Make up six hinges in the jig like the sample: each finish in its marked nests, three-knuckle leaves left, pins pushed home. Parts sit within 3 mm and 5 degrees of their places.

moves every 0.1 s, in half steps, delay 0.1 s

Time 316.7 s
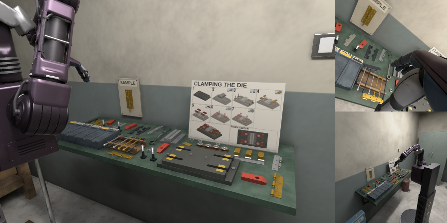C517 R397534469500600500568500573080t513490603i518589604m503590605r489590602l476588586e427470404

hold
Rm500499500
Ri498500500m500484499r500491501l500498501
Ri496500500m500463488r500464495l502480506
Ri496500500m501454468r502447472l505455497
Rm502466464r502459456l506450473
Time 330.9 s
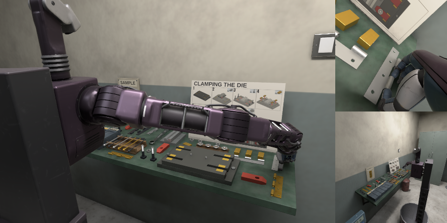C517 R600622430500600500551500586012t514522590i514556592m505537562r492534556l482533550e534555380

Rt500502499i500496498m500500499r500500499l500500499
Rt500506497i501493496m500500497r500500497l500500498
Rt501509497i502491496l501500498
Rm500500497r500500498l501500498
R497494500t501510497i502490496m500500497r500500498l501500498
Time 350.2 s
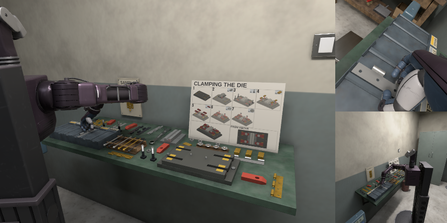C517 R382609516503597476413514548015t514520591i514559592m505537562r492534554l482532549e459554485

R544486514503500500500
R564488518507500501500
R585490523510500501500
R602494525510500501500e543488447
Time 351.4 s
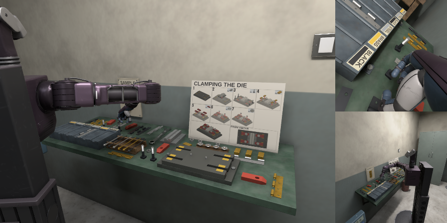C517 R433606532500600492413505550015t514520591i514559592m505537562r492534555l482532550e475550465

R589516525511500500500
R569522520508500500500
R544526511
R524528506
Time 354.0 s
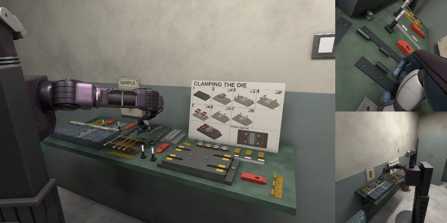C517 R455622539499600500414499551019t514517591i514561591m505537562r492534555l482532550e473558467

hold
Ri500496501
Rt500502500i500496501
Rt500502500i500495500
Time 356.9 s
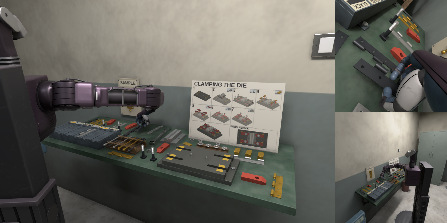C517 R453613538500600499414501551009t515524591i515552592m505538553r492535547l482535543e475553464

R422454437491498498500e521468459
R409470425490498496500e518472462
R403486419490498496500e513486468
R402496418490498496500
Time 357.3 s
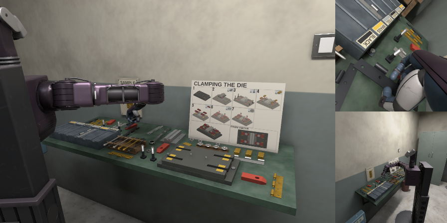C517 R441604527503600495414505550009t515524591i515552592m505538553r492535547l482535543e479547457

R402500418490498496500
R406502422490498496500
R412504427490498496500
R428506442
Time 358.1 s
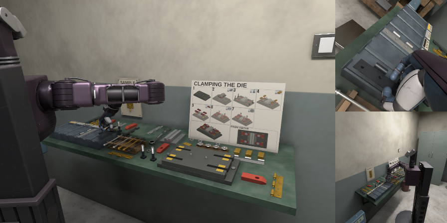C517 R412605501508599486413514548009t515524591i515552592m505538553r492535547l482535543e479548456

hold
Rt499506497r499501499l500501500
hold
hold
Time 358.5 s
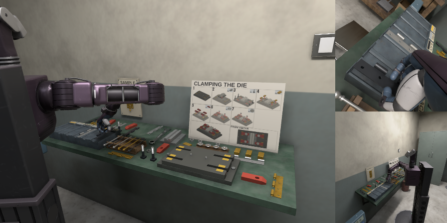C517 R411607500508599485413514547009t515524591i515552592m505538553r492535547l482535543e479549457

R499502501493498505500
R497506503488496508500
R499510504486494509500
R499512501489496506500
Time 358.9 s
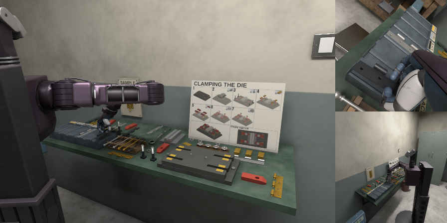C517 R411607500506598481412514545008t514524591i515553592m505538553r491536547l481535543e479549457

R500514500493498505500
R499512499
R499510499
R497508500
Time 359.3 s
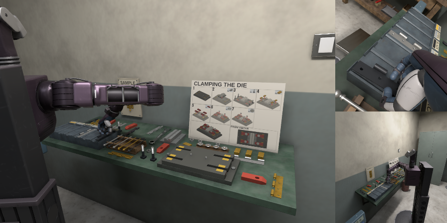C517 R411610500503597476411513543008t514524591i515553592m505538553r491536547l481535543e478550459

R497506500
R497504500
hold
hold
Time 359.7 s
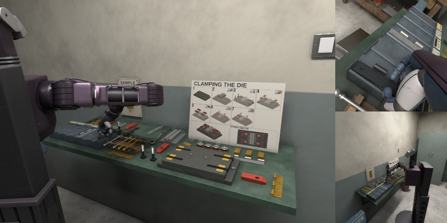C517 R410611500503597476411513543008t514524591i515553592m505538553r491536547l481535543e478551459

hold
Rt500503499i501496498
Rt501500500i500499500
Rt500498500i500502500
Rt499495501i499505500
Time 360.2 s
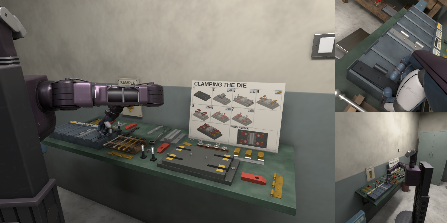C517 R410611500503597476411513543009t514524591i515553592m505538553r491536547l481535543e478551459

Rt499496500i499507500m500499502r500500501l500500501
Rm500499505r500499503l500499502
R499500499t500500499i500502499r500498506l501498505
Rm500500505r500500504l500499503
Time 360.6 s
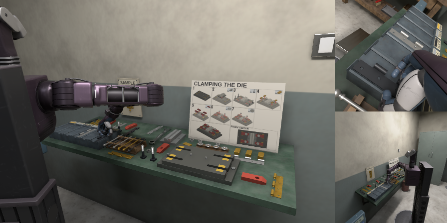C517 R410611500503597476411513543016t514519591i514559592m505537555r491536548l481535544e478551459

R499498499m500500505r500500502l501499504
R499492499r500500502l501499503
R500486500
R503482500m500500501r500500502l500500501
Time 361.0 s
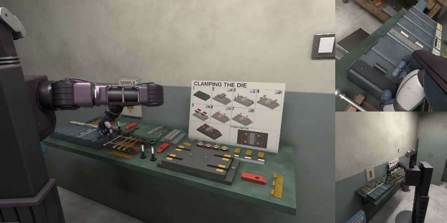C517 R411611500503597476411513543015t514520590i514559591m505537561r491535553l482533549e478551459

R511482502501498499500
R523482505503496500500r500500501
R541484508507494501500
R560488512510492501500r500499501
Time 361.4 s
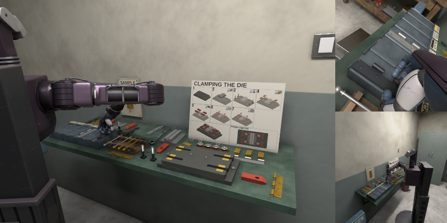C517 R413607501503597477410513542015t514520590i514559591m505537562r491535554l482533550e479549457

R583492513514488502500
R600494518517484502500
R607500519519484503500
R606508518519484503500
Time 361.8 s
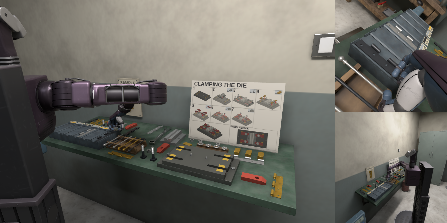C517 R427606504503599486407508536015t514520590i514559591m505537562r491534555l482533550e482547449

R590514515517486502500
R568522511514488502500
R543526509510492501500
R523528505506494500500
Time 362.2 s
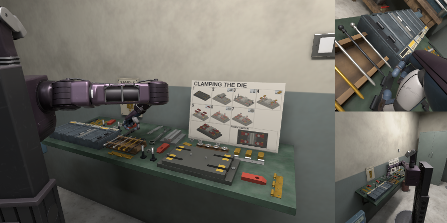C517 R445608508501600497404502528015t514520590i514559591m505537562r491534555l482533550e483545444

R509520502
R503512500
hold
hold
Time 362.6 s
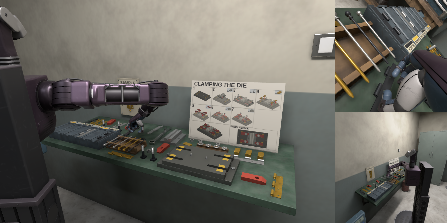C517 R449612509500600500403501525015t514520590i514559591m505537562r491534555l482533550e483547444

hold
R497506500501500501500t500496500i500504500
R499514501
R500524500
R500530500
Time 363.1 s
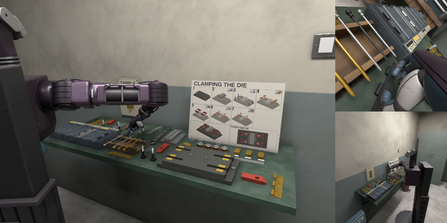C517 R449614509500600500403500525020t514517590i514562591m505537562r491534555l482533550e483547445

R499530499
R497524500
R497520500
R499514499
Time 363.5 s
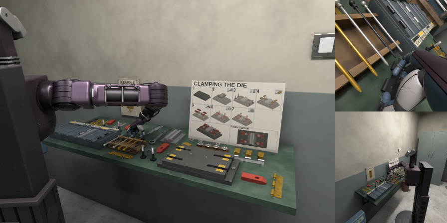C517 R449619509500600500403500525021t514516590i514563591m505537562r491534555l482533550e482549446

R499510499
R499508499
hold
Ri499500500
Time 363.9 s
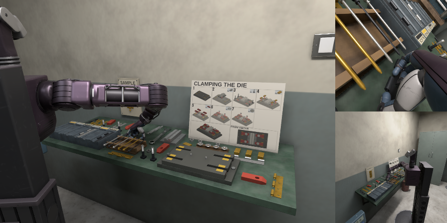C517 R449621509500600500403500525021t514516590i514563591m505537562r491534555l482533550e482549447

Ri499501501
hold
R497500500
Rt500501500i500499500
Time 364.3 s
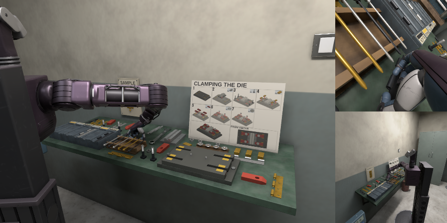C517 R449622509500600500403500525021t514516590i513563592m505537562r491534555l482533550e482550447

Rt500505500i500495500
hold
Ri501495500
Ri501495500
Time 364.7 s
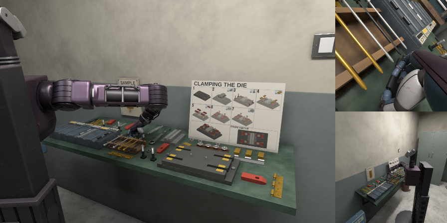C517 R449622509500600500403500525015t514520590i514559592m505537562r491534555l482533550e482550447

Rt501501500i501495500
Rt500497500i501495500
Rt500500499i500498499
Rt500506498i501495497m500500498r500500498l500500499
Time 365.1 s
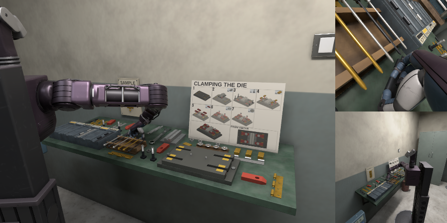C517 R449622509500600500403500525013t514519591i515554592m505537562r491534555l482533550e482550447

Rt501512496i501491495m500500497l501500498
Rt501512496r500500497
Rt501512496i502488495m500500497l501500498
Rr500500498l500500498
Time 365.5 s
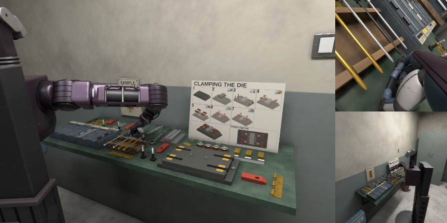C517 R449622509500600500403500525011t514522590i515554592m505537559r491534553l482533548e482550447

Rm500500497r500500498l500500498
Ri502487494r500500498l500500498
hold
Rm500500498r500501498l500501498
R497498500
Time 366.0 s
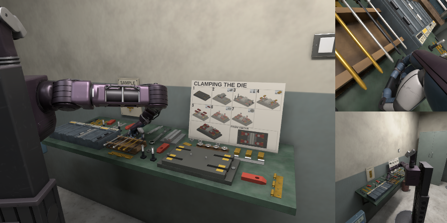C517 R449622509500600500403500525011t515522591i514554592m505537556r492533550l482533545e482550447

hold
R497494500m500501498r500501498l500501499
R499494499
R499490499
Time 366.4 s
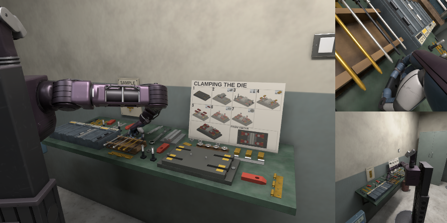C517 R449621509500600500403500525011t515522591i514554592m505537553r492535548l482535543e482550447

R499488499
R499484501
R499480501
R497470500
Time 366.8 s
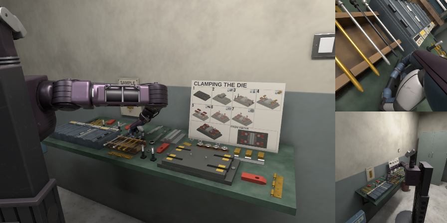C517 R449619509500600500403500525011t515522591i514554593m505538553r492535547l482535543e482549446

R499458499
R499444499
R493432499
R473426503500504500500
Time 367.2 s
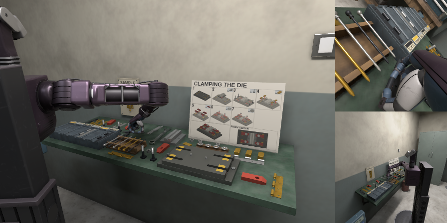C517 R449611509500600500403500526011t515522591i514554593m505538553r492535547l482535543e483547444

R445434507500512500500
R417458511500530500500
R399482513500548500500
R394496512499558501500e498500517
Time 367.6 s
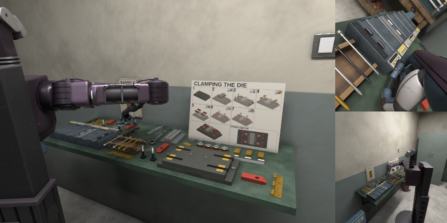C517 R438600510501600500407501537011t515522591i514554593m505538553r492535547l482535543e483544443

R394500512500564503500e496504529
R397498511501564501500e489510544
R400500511501566501500e483520560
R401498513501566501500e474526579
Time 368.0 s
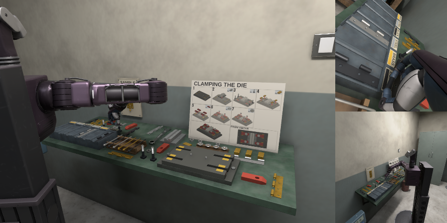C517 R419600512501600500430501571011t515522591i514554593m505538553r492535547l482535543e482545448

R401498513501566501500e458534599
R401498513501566501500t500512495i503487493r500501499e441540614
R406496511501566501500e426532622
R418498509500556503500e423498614
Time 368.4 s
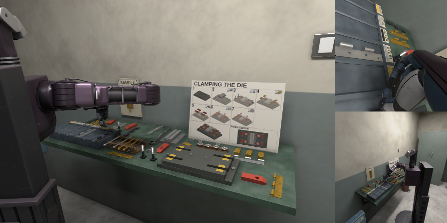C517 R401600514500600500466500594011t514522591i516554593m505538553r492536547l482535543e474551466

R431498507501546501500e417434611
R442498507500540500500
R439498507500546500500e369348605
R428498507499556499500e329346595
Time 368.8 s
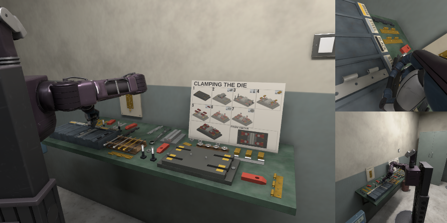C517 R388600515499600500496500600011t514522591i517554593m505538553r492536547l482535543e458543488

R421496512500562497500e304366572
R413498512500564497500e307412545
R418498509500552500500e342448521
R431500504500538500500e379470508
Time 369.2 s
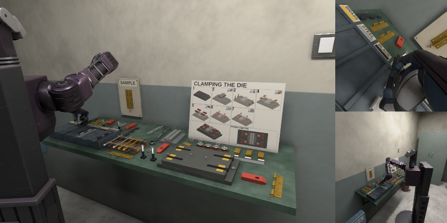C517 R373600518500600500535500594011t514522591i517554593m505538553r492536547l482535543e424519502

R453508501500522500500e419488502
R476516500500510500500e450498501
R492518500e477502501
hold
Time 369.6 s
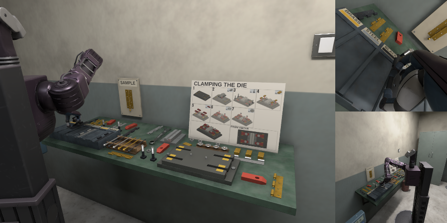C517 R365602518500600500548500588011t514522591i517554593m505538553r492536547l482535543e406516503

hold
Rt502511495
hold
hold
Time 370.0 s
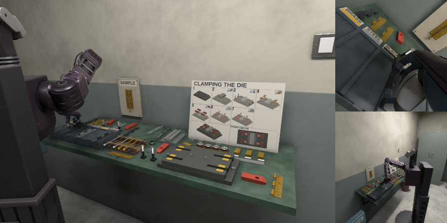C517 R365603518500600500547500588011t514522591i517554593m505538553r492536547l482535543e405516503

hold
R500498497
hold
R500500497
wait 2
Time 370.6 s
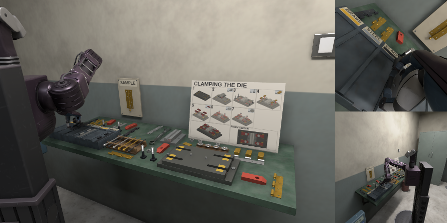C517 R365603518500600500547500588011t514522591i517554593m505538553r492536547l482535543e405516503

hold
R496502499503504500500e487498499
R494508500504506498500e477498498
R492512500506508497500e470504500
R490516502506508497500t502512495
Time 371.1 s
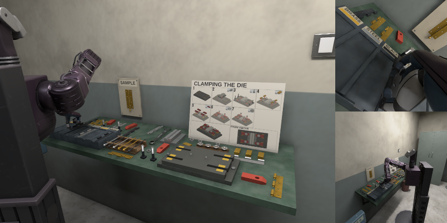C517 R365604518500600501549499587011t514522591i517554593m505538553r492536547l482535543e403516503

R490518502506508497500
R490520502504508498500e485530508
R489518503e490530507
R487518505
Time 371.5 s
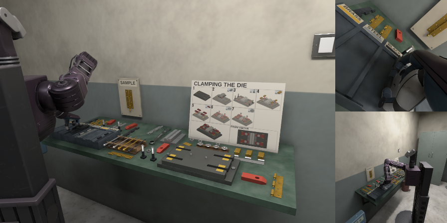C517 R363607519502600504554495584011t515522591i517554593m505538553r492536547l482535543e398519503

R490518505
R492516503
R494512500
R497510500
